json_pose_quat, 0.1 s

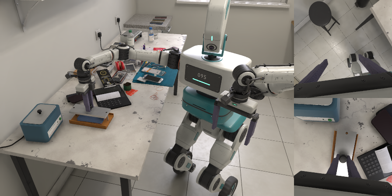R 527 -454 88, 0 0 -100, -88 -48 0, 29. L 351 267 210, 0 0 -100, 0 -100 0, 128. Base. Camera 1107 525 854, -61 -57 -54, -68 73 -1
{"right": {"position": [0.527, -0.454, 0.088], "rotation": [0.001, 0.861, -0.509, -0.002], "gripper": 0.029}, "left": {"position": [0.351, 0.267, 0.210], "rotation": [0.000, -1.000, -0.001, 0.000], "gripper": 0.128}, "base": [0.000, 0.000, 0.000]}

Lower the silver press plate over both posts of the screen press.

{"right": {"position": [0.525, -0.452, 0.086], "rotation": [0.000, 0.861, -0.509, -0.001], "gripper": 0.010}}
